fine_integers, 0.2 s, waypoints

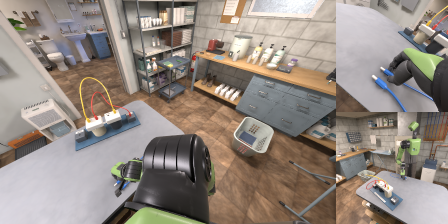R 352 -202 15, 8 15 -99, 93 -36 2, 11, tips 15 32 124, 23 59 125, 6 57 124, -10 40 64. Base. Head -77 44. Camera 68 -80 683, 16 -70 -69, -98 -22 0
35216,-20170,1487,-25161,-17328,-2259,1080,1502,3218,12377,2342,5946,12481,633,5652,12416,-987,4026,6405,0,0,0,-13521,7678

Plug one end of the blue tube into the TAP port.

34986,-20129,1477,-25146,-17263,-2176,0,1829,5799,11313,2142,4692,12006,553,4437,11828,-987,4026,6105,-4,0,4,-13518,7679
